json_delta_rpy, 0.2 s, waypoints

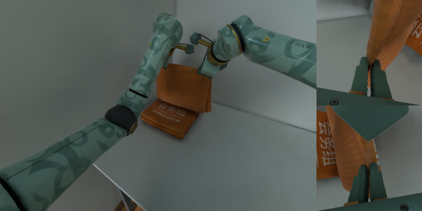R 712 37 333, 70 32 -64, 69 -12 71, 5. L 735 197 335, 71 23 -67, -70 12 -70, 7. Base. Head 20 36. Camera 193 30 507, 76 28 -58, 34 -94 0

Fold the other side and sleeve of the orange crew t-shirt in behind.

{"right": {"position": {"x": -3.9, "y": -6.0, "z": 24.3}, "rotation": {"roll": -0.1, "pitch": 0.0, "yaw": 1.0}, "grip": 0.04}, "left": {"position": {"x": -6.3, "y": -6.3, "z": 24.3}, "rotation": {"roll": 0.0, "pitch": 0.0, "yaw": 1.3}}, "base": {"forward": -0.2, "left": -0.1, "turn_left": 0.0}, "head": {"pan": -0.1, "tilt": 0.1}}
